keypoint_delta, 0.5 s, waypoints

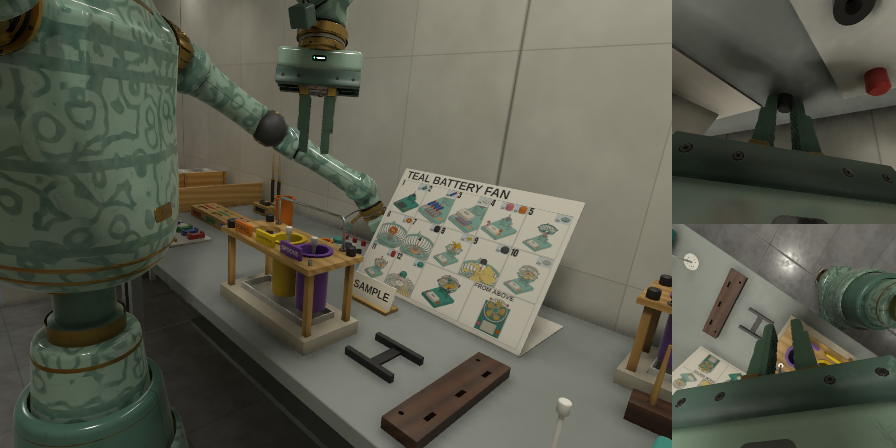R -26 46 575, -1 97 -25, -100 0 3, 18. L 192 378 1111, 53 85 -5, 9 0 100, 17. Base. Camera 395, 2 26 96, 100 -7 0

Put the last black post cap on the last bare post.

R518521416502509565502509553 L502348511497500457493500492 B500500500
